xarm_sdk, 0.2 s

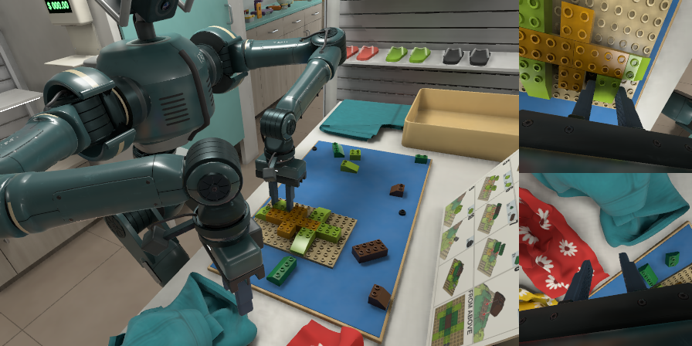R 449 -323 143, 0 0 -100, -86 51 0, 40. L 345 11 40, 0 -2 -100, -100 1 0, 30. Base. Camera 667 -559 543, -47 70 -53, 86 51 -9
right.set_servo_cartesian([448.5, -322.9, 143.4, -179.9, 0.1, -120.5])
right.set_gripper_position(312)
left.set_servo_cartesian([344.8, 10.8, 40.3, 180.0, -1.1, -90.5])
left.set_gripper_position(235)
base.move(0.0, 0.0, 0.0)

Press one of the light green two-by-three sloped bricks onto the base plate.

right.set_servo_cartesian([449.3, -323.1, 142.7, -179.9, 0.1, -120.5])
left.set_servo_cartesian([344.8, 10.8, 25.1, 179.8, -1.1, -90.6])
left.set_gripper_position(0)
base.move(-0.2, 0.1, 0.0)
